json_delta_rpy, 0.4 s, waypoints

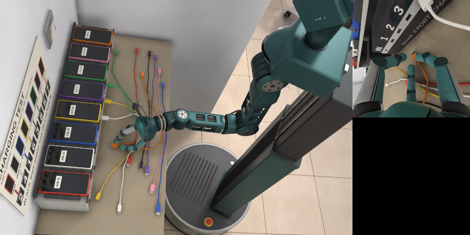R 441 259 35, 60 60 -53, -38 -37 -84, 24, tips 0 -21 152, 17 10 153, -17 10 153. Base. Camera 205 733 1228, 7 -49 -87, -89 -41 17

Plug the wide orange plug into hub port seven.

{"arm": {"position": {"x": 9.5, "y": 9.6, "z": -6.3}, "grip": 0.17, "thumb": {"thumb_x": 0.0, "thumb_y": 0.1, "thumb_z": 0.0}, "index": {"index_x": 0.1, "index_y": 0.2, "index_z": 0.1}, "middle": {"middle_x": -0.4, "middle_y": 0.1, "middle_z": 0.1}}, "base": {"forward": -0.1, "left": 0.0, "turn_left": 0.0}}
